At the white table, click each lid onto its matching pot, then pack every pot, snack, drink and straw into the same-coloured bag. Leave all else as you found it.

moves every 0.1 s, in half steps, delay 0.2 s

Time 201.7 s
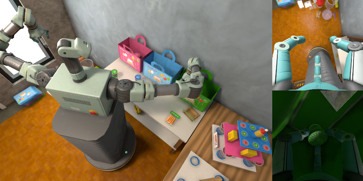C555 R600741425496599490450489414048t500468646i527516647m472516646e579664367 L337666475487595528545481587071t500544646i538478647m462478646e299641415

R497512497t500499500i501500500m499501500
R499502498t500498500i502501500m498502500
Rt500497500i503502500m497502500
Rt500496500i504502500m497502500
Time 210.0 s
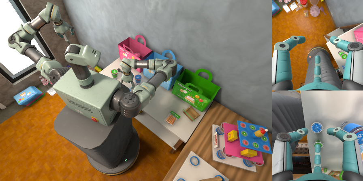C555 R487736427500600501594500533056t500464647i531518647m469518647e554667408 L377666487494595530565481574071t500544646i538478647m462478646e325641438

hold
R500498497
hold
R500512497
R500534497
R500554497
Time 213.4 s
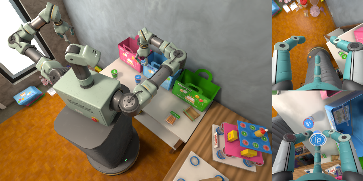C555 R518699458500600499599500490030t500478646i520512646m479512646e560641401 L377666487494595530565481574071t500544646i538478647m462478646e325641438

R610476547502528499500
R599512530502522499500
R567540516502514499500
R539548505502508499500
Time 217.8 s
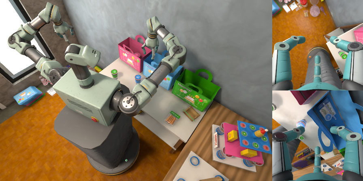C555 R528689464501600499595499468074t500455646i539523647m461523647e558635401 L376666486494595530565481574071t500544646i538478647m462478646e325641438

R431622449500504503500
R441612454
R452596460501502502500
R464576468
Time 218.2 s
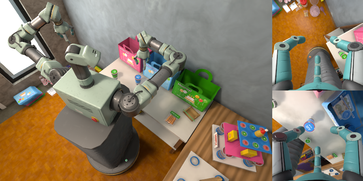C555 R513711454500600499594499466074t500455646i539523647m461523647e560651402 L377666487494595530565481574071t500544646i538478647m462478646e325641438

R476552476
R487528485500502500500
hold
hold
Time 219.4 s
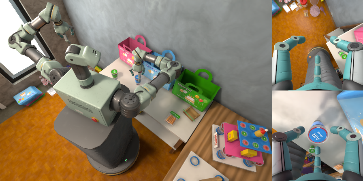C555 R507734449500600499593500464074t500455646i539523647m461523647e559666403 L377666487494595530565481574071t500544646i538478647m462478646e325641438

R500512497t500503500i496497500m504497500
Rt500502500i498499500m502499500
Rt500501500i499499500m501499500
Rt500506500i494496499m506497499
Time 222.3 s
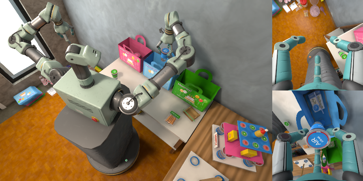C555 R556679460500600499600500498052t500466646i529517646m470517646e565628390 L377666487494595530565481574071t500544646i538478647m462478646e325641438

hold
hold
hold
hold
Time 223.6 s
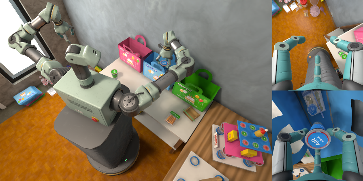C555 R558712461500600500600500499052t500466646i529517646m470517646e570647391 L377666487494595530565481574071t500544646i538478647m462478646e325641438

R500590497
R500566497
R500546497i495497499m505497499
R500526497t500501500i498499500m502499500
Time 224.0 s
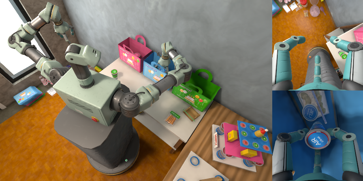C555 R558733460500600500600500499052t500466646i529517646m470517646e570661392 L377666487494595530565481574071t500544646i538478647m462478646e325641438

R500512497t500499500i501500500m499500500
Rt500498500i502501500m498501500
Rt500497500i503502500m497502500
Rt500496500i504502500m496502500
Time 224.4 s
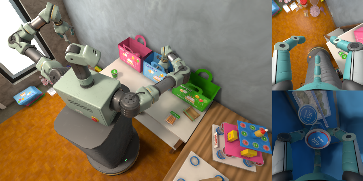C555 R558738460500600500600500499054t500465647i530517647m469518647e569664392 L377666487494595530565481574071t500544646i538478647m462478646e325641438

Rt500492500i507504500m494504500
Rm495503500
Rt500496500
R500488497
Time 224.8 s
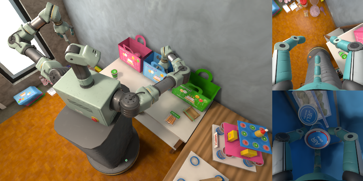C555 R558738460500600500600500499063t500460647i534519647m465520647e569664392 L377666487494595530565481574071t500544646i538478647m462478646e325641438

R500454497
R500414497
R500372497
R502350496500504500500
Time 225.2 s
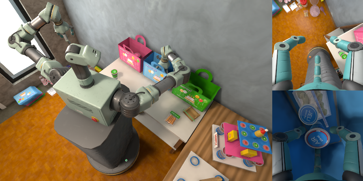C555 R558736460500600500600500499071t500456647i538522647m462522647e569663392 L377666487494595530565481574071t500544646i538478647m462478646e325641438

R506344492500518500500
R512356484500536500500t500494500i505503500m495503500
R517388471500558500500t500486500i512507500m488507500
R520424459500574500500t500487500
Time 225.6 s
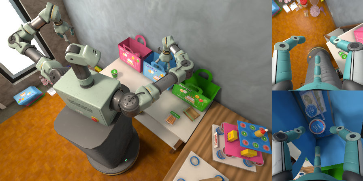C555 R558714460500600500600500497071t500456647i538522647m462522647e570649390 L377666487494595530565481574071t500544646i538478647m462478646e325641438

R519456449498582501500
R519476443498586501500
R515490439500586500500
R513500436500586500500
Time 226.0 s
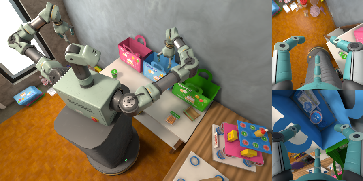C555 R561699455500600500592500461097t500443647i549528647m451528647e573641385 L377666487494595530565481574071t500544646i538478647m462478646e325641438

R510506433500586500500e532528445
R509510431500586500500
R510514430500586500500
R509514431500586500500
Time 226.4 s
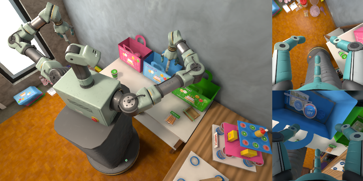C555 R563698445500600500562500422099t500442647i550528647m451529647e578643376 L377666487494595530565481574071t500544646i538478647m462478646e325641438

R507516430498586501500
R507516430498586501500
R506516428498586501500
R506516428500586500500
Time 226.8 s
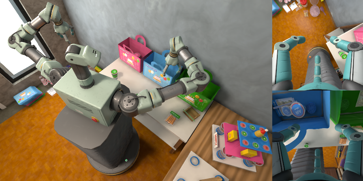C555 R564701432500600500512500401099t500442647i550528647m451529647e583649363 L377666487494595530565481574071t500544646i538478647m462478646e325641438

R506518428500586500500
R506518428500586500500
R506520428500588500500
R507522430500588500500
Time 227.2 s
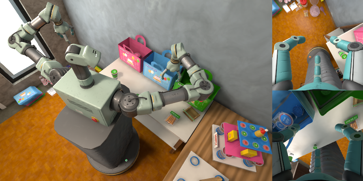C555 R565704422500600500469500405099t500442647i550528647m451529647e586652355 L377666487494595530565481574071t500544646i538478647m462478646e325641438

R509528431500586500500
R510532433500586500500
R511534434500586500500
R513536436500586500500
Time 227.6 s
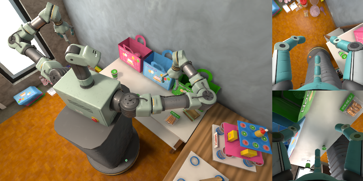C555 R566708411500600500428501431099t500442647i550528647m451529647e587657344 L377666486494595530565481574071t500544646i538478647m462478646e325641438

R514538437500586500500
R514540437498586501500
R514542437500586500500
R514542437500586500500
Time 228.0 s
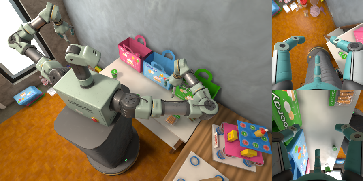C555 R568714400500600500404501473099t500442647i550528647m451529647e587661333 L377666486494595530565481574071t500544646i538478647m462478646e325641438

R514542437500586500500
R514540437500588500500
R514542437500588500500
R512540438500586500500
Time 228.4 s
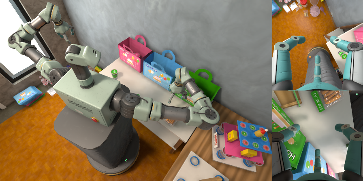C555 R570722390500600500402500522099t500442647i550528647m451529647e586663321 L377666486494595530565481574071t500544646i538478647m462478646e325641438

R512542438500586500500
R512540438500584500500
R512536444500578500500
R510532451500568500500
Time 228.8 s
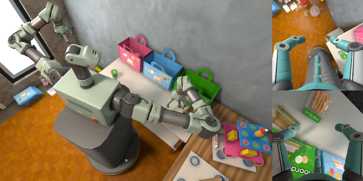C555 R573729380500600500425500566099t500442647i550528647m451529647e583662311 L377666486494595530565481574071t500544646i538478647m462478646e325641438

R508524461500554500500
R506518471500540500500
R503510482
R502504490
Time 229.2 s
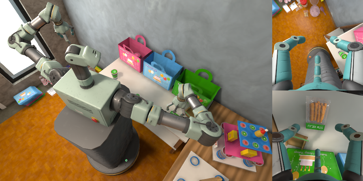C555 R574735372500600500457500590099t500442647i550528647m451529647e581659304 L377666486494595530565481574071t500544646i538478647m462478646e325641438

hold
hold
hold
hold
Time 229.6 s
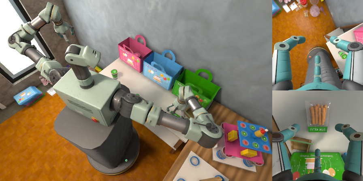C555 R575737370500600500466500594099t500442647i550528647m451529647e580658302 L377666486494595530565481574071t500544646i538478647m462478646e325641438

hold
R497496500
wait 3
R499528498
R499558498
R499582498
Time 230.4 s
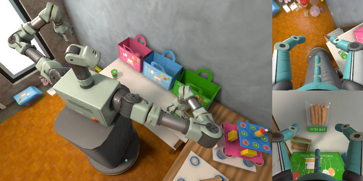C555 R575736370500600500466500594099t500442647i550528647m451529647e580658302 L377666486494595530565481574071t500544646i538478647m462478646e325641438

R499586498
R499572498
R499554498t500506500i497498500m503498500
R497532497t500514500i490495500m510494500
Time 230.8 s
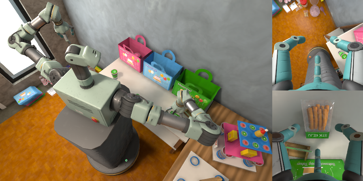C555 R575749370500600500466500594099t500442647i550528647m451529647e581662305 L377666486494595530565481574071t500544646i538478647m462478646e325641438

Rt500512500i490495500m510494500
R499504498t500503500i500501500m509495500
Rt500499500i497496500m501500500
Rt500501499i494494499m502499499
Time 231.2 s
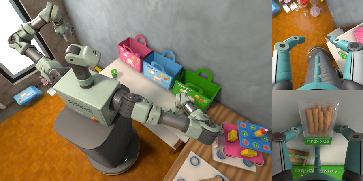C555 R574755370500600500466500594084t500450647i545527647m459524647e582664307 L377666486494595530565481574071t500544646i538478647m462478646e325641438

hold
Rt500508499i491493499m505497499
Rt500509500
R500478500m504498500
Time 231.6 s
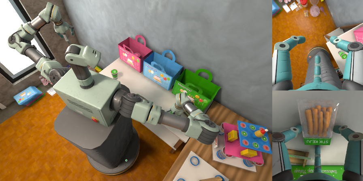C555 R574755370500600500466500594081t500448646i543526646m462522646e582664308 L377666487494595530565481574071t500544646i538478647m462478646e325641438

R503446500500496500500t500507500i494492500
R511406506500486500500
R519374513500472500500
R528354520500458500500
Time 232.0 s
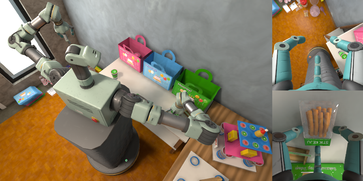C555 R575751370500600500465500594075t500451647i542526646m466520646e582663307 L377666486494595530565481574071t500544646i538478647m462478646e325641438

R535346525500446500500
R542344530500438500500
R546346531501434502500
R549346534501430502500i495492499
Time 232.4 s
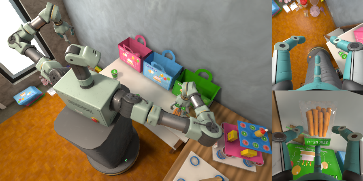C555 R580728373500600500444500583074t500452647i541525647m466520646e581659304 L377666486494595530565481574071t500544646i538478647m462478646e325641438

R550348536500428500500e518494556 Le501502502
R555354542500424500500
R563360551500422500500
R577384566500420500500
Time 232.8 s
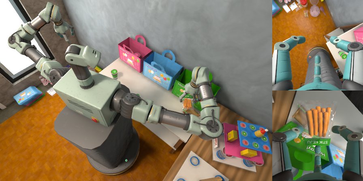C555 R589703379500600500417500555074t500452647i542524647m466520646e583658309 L377666486494595530565481574071t500544646i538478647m462478646e325641438

R588418582500418500500e514444613
R600454596499420498500e507432617
R610484603499422498500
R604512597500430497500
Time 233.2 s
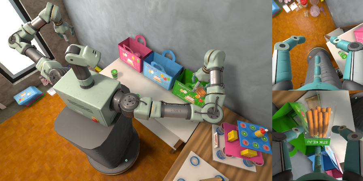C555 R602685391499600501401499513074t500452647i542524647m466520646e586653324 L377666486494595530565481574071t500544646i538478647m462478646e326641438

R590538584500440497500
R566556560500456497500
R539564535500474497500
R519554515
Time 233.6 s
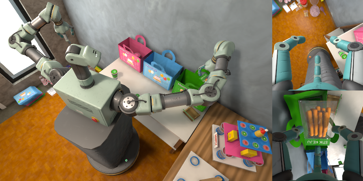C555 R619687406499600500403499475074t500452647i542524647m466520646e586645344 L377666487494595530565481574071t500544646i538478647m462478646e325641438

R507534505
R500514500502498499500
hold
hold
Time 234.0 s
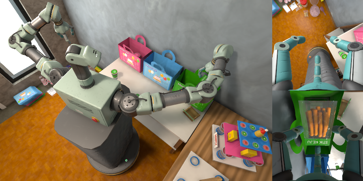C555 R623695410500600499405499467074t500452647i542524647m466520646e586648351 L377666486494595530565481574071t500544646i538478647m462478646e325641438

hold
R499528498
R500562497i496493499
R500602497
R499624498
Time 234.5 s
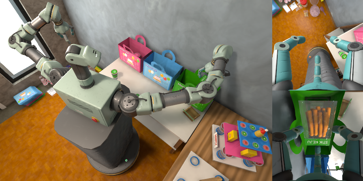C555 R622696410500600500406500467074t500452647i542524647m466520646e586649350 L377666486494595530565481574071t500544646i538478647m462478646e325641438

R499638498
R497642497
R499638496
R497630497
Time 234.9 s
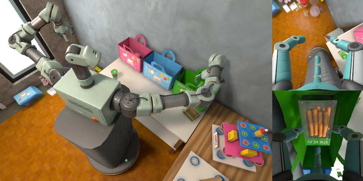C555 R622715410500600500406500467074t500452647i542524646m466520646e587659349 L377666486494595530565481574071t500544646i538478647m462478646e325641438

R499614498
R499596498
R499570498
R497548497t500504500i496495500
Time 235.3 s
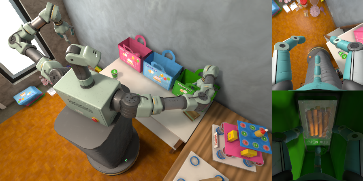C555 R622738410500600500406499467074t500452647i542524646m466520646e586670350 L377666486494595530565481574071t500544646i538478647m462478646e325641438

R497528497t500501500i499498500
Rt500499500i501500500m499500500
R499504498t500498500i502501500m498501500
Rt500497500i503501500m496502500
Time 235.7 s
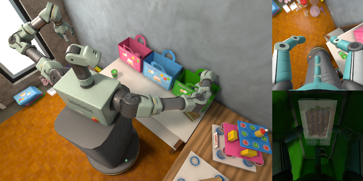C555 R622748410500600500406500467075t500451647i543524647m466520646e585675352 L377666486494595530565481574071t500544646i538478647m462478646e325641438

Rt500496500i503502500m496503500
Rt500492500i507504500m487507501
Rt500494500i505504500m488507501
Rt500498500i502502500
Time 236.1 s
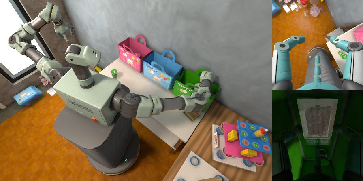C555 R622749410500600500406500467082t500448647i546526647m463521646e585675352 L377666486494595530565481574071t500544646i538478647m462478646e325641438

R499476498i499500500
R499442498
R499400498
R497366497
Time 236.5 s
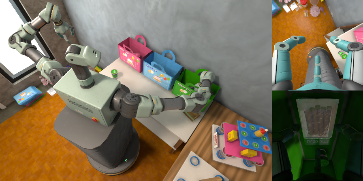C555 R622748410500600500406500467097t500443647i550529647m452528647e585675352 L377666486494595530565481574071t500544646i538478647m462478646e325641438

R497344497
R497332497
R501332492500498500500t500509500i493496500m507496500
R506334476498494501500t500512500i490494500m510494500
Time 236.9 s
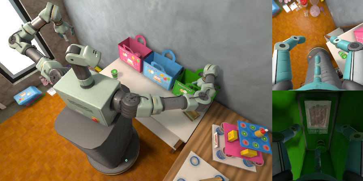C555 R623730410500600500406500467097t500443647i549528647m452528647e586666349 L377666486494595530565481574071t500544646i538478647m462478646e325641438

R502342453500488503500i490494500m510494500
R488352428500484503500t500511500i490494500m510494500
R465382406501480502500t500511500i490494500m510494500
R441422387501478502500t500512500i489494500m511494500
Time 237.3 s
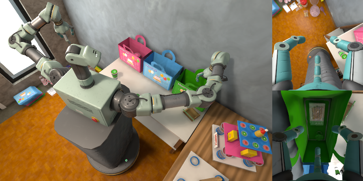C555 R623703407500600500407500464077t500454647i541523647m460523647e587652347 L377666487494595530565481574071t500544646i538478647m462478646e325641438

R427482383501480502500t500513500i489494500m511494500
R425546390498482501500t500513500i489494500m511494500
R434600406498486501500t500506500i495497500m505497500
R445632423497490500500t500505498i494496498m506496498
